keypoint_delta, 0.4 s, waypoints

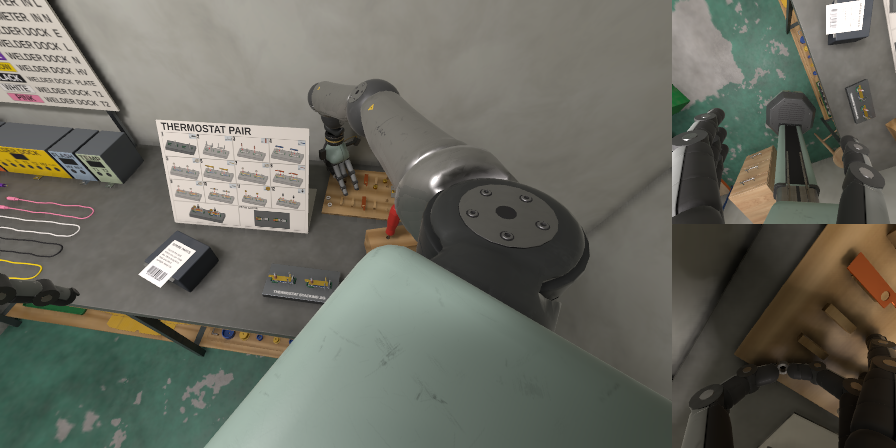R 0 660 726, 2 100 -3, 57 -3 -82, 7, tips 0 -14 128, 23 92 137, 0 11 130, -23 93 137. L -334 267 55, 0 100 0, 62 0 79, 126, tips 0 76 145, 23 -74 147, 0 -74 147, -23 -74 147. Base. Head -52 52. Camera 670, 0 79 61, 100 0 0

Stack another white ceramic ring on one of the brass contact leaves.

R502468496503500495495500507t500501499i500495503m500498498r500501499 L500500500500500501500500501 B500500500
